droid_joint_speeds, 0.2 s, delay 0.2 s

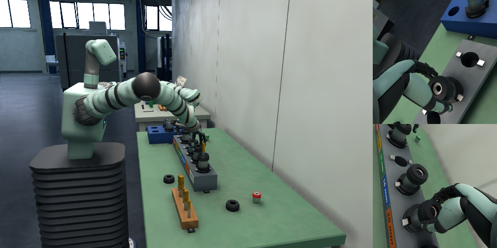R joints 115 70 -118 111 89 -29 42, 526 -176 145, -1 0 -100, 80 59 -1, 43, tips 13 13 104, 20 68 105, 5 68 105. L joints 99 37 -86 71 155 -122 -100, 525 109 142, 25 -6 -97, 93 -26 26, 61, tips 12 -2 104, 20 -76 105, 6 -76 105. Torso joints 223. Camera 239 -1313 576, 19 95 -26, 98 -20 1

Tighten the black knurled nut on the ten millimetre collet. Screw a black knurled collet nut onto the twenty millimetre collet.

[0.13, -0.49, 0.06, 0.10, 0.29, -1.80, 2.86, 0.65, 0.000, 0.000, 0.000, 0.000, 0.000, 0.000, 0.000, 0.000, 0.000, -0.01, 0.27, -0.07, 0.19, -0.13, 1.00, 1.29, 0.25, 0.000, 0.000, 0.000, 0.000, 0.000, 0.000, 0.000, 0.000, 0.000, -0.002]
